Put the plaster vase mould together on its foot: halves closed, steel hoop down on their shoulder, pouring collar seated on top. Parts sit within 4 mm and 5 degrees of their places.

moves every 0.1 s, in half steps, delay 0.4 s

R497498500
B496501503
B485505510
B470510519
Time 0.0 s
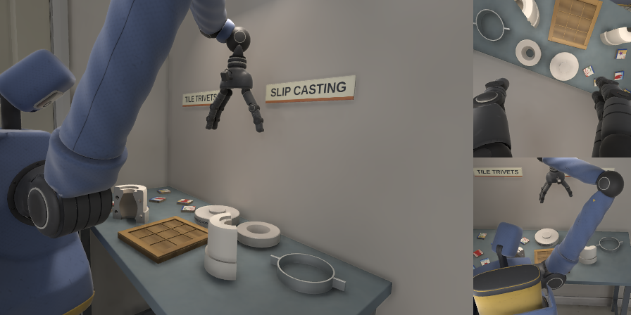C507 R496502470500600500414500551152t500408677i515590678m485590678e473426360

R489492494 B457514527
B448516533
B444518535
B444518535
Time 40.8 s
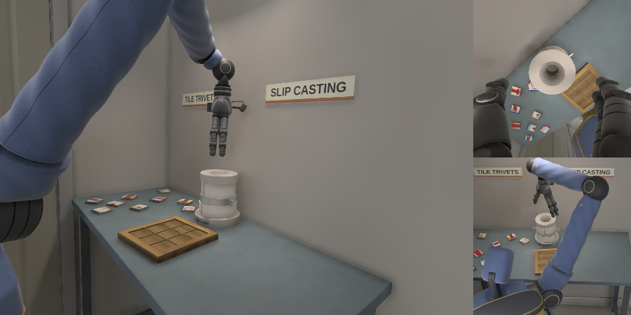C507 R484522483500600501497501400152t500408677i515591678m485590679e462432372

hold
hold
hold
hold
hold
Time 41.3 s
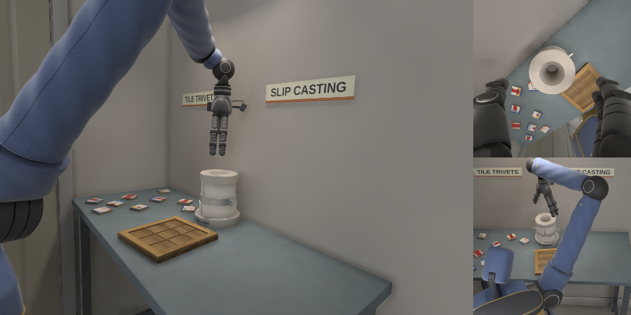C507 R484522484500600500497500400152t500408677i515591678m485590679e462432372

hold
hold
hold
hold
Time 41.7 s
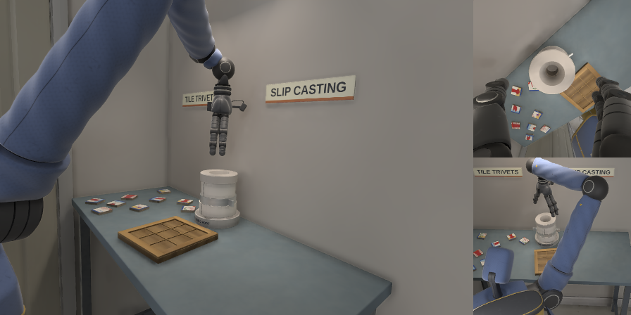C507 R484522484500600500497500400152t500408677i515591678m485590679e462432372

hold
hold
hold
hold
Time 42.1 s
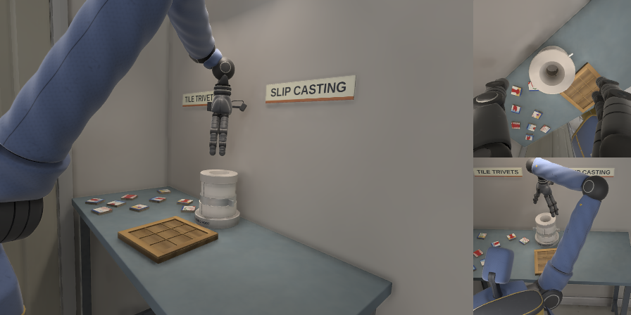C507 R484522484500600500497500400152t500408677i515591678m485590679e462432372

done
